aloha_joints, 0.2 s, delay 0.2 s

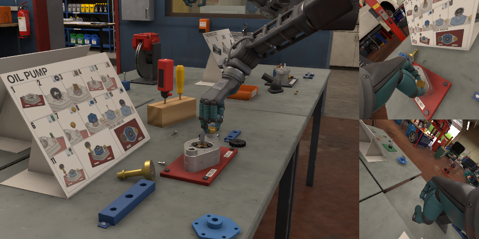R joints -1 72 28 126 72 -89 25, 441 -418 388, 1 -1 -100, 100 2 1, 13, tips 17 27 107, 17 67 108, 6 43 74, -10 41 66. L joints 6 90 -47 131 20 -69 111, 367 427 83, 0 0 -100, -71 -70 0, 11, tips 15 -29 125, 15 -68 126, 6 -43 74, -10 -40 66. Torso joints 430. Base. Camera 397 1468 417, 6 -96 -29, -100 -6 1
[0.113, 1.565, -0.816, 2.284, 0.357, -1.205, 1.937, 0.12, 0.015, -0.029, 0.125, 0.015, -0.068, 0.126, 0.006, -0.043, 0.074, -0.010, -0.040, 0.066, -0.017, 1.251, 0.491, 2.199, 1.256, -1.555, 0.437, 0.13, 0.017, 0.027, 0.107, 0.017, 0.067, 0.108, 0.006, 0.043, 0.074, -0.010, 0.041, 0.066, 0.430, 0.000, 0.000, 0.000]

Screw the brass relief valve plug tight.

[0.100, 1.607, -0.828, 2.285, 0.325, -1.108, 1.889, 0.00, 0.020, -0.068, 0.106, 0.023, -0.027, 0.105, 0.006, -0.043, 0.069, -0.010, -0.040, 0.061, -0.017, 1.251, 0.491, 2.200, 1.256, -1.555, 0.438, 0.13, 0.017, 0.027, 0.107, 0.017, 0.067, 0.108, 0.006, 0.043, 0.074, -0.010, 0.041, 0.066, 0.430, 0.000, 0.000, 0.000]
